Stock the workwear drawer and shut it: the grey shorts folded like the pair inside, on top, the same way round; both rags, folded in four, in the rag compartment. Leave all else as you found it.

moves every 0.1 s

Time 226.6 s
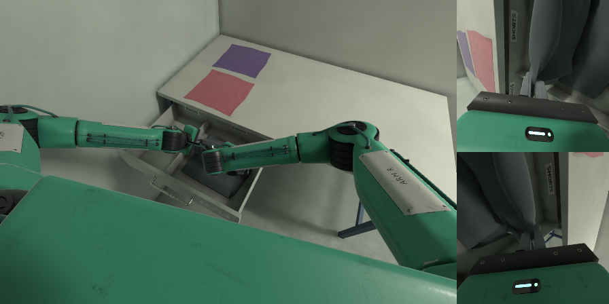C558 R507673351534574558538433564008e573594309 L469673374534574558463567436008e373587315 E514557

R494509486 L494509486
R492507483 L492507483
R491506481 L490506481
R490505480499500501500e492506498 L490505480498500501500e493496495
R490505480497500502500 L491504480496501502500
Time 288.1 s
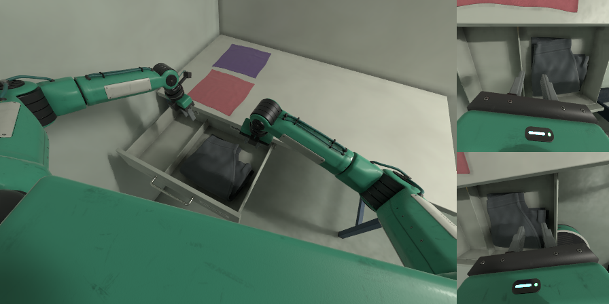C558 R522656353493598521592514464035e601615288 L458656391522597505573487433036e381578325 E514557

R490496482498493498500 L502496487503518502500
R490496483499493498500 L503496487503518501500
R490497483499493498503e497496505 L502496488503518501500e498496500
R490497483498493498500 L502496487503518502503
R490496483498493498500 L503495487503518502500
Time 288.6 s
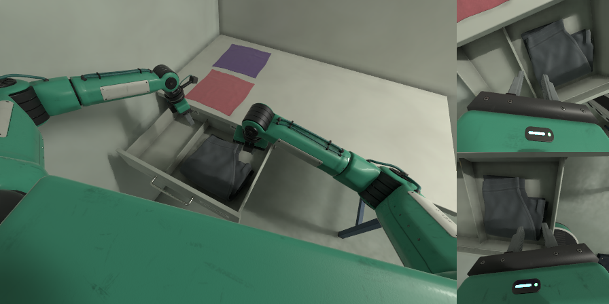C558 R516654344495598517597509476038e600614290 L458654385521598504547493412039e379576324 E514557

R490496483498492498500 L503496487503518501500
R490496483498492498500 L502496487504518501500
R490497483498493498500 L502496487504518502500
R490497483499493498503 L502496487503517502500
R490496483499493498500 L502496487503517502503
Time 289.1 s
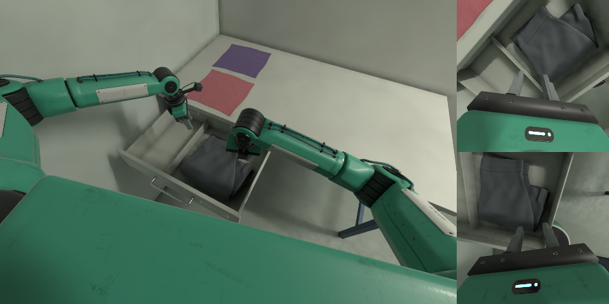C558 R510652335496599514599505489041e597614291 L459652379519598503515500401039e377575323 E514557

R490496483498493498500 L502496488503518502500
R490497483498493498500 L503496487503518501500e500495501
R490497483499492498500 L502496487503518501500
R490496483499492498500 L502495487503518502500
R491496483498493498503 L502496487503518502500
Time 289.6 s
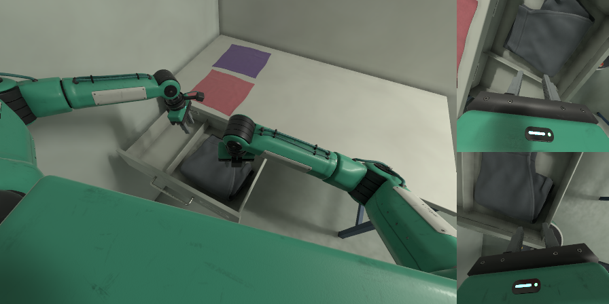C558 R505651327499599511600501503041e593614293 L460651372517599503481506402042e375573322 E514557

R491496483498493498500 L503496488503518501503
R489496483498493498500e492496506 L502496488503518501500
R489496483498493498500e493491510 L502496487503517502500
R490497483499493498500e494491509 L502496487503517502500
R490497483499492498500e494489510 L503496488503518502500
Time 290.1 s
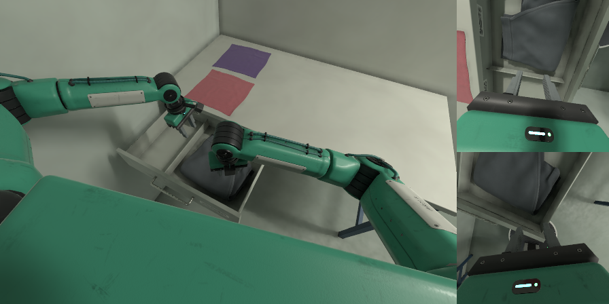C558 R499650318501600508599497517044e589612297 L461649366515599503450511414045e374572321 E514557

R490496483498492498503e494483513 L503496487503518502500
R491496483498493498500e493481514 L502496487503518501503
R490496483498493498500e491487511 L502496487503518501500
R490497483498493498500e489494507 L502496488504518501500
R490496483498493498500e489490509 L502496488504518502500
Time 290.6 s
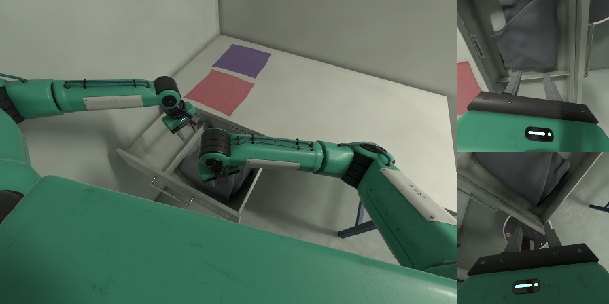C558 R494648309505600505595494530047e584605302 L462648360514599505423514437048e373571320 E514557

R490496483499492499500e489484511 L503496487503517502500
R490496483499492499503e488488509 L503496487503517502500
R491497484498493498500e487495505 L502496488503517501503
R495498490 L501497492502511501500
R499498496
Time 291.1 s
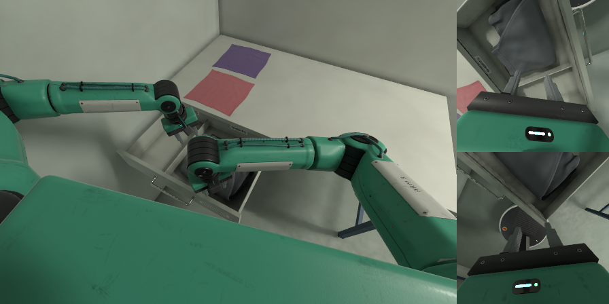C558 R489647303507600503591492541050e578600306 L463647355512599506409514460051e372569319 E514557

hold
hold
L501499499
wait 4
R500500499
hold
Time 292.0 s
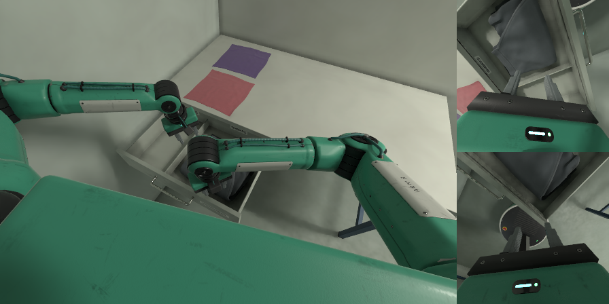C558 R489647303507600503591493540050e578600306 L463647355512599506410514460051e372570319 E514557

hold
hold
B501499501
B506497504
B512493509
R502500500 B519490514
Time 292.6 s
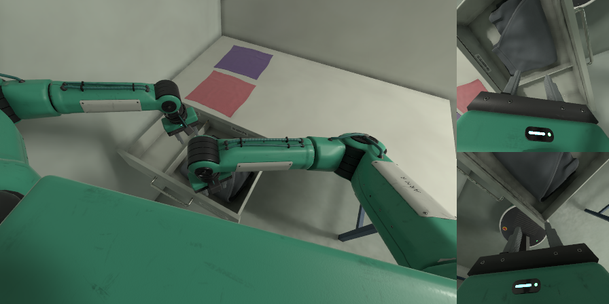C558 R490647303507600503591492541050e578600306 L464647356513599506410514460051e373570320 E514557

B525486518
B531483522
B536480527
B542478531
B547476534
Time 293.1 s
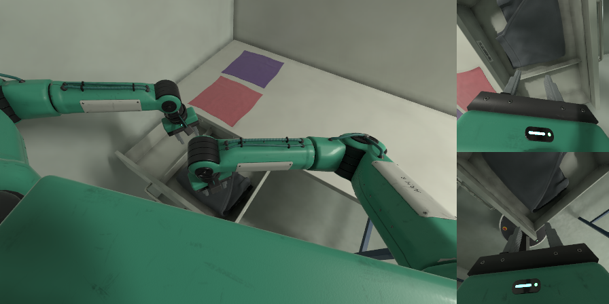C558 R490647303507600503591492541050e578600304 L463647356512599506410514460051e372570320 E514557

B551474536
B554472539
B557470542
B560469544
B562468544
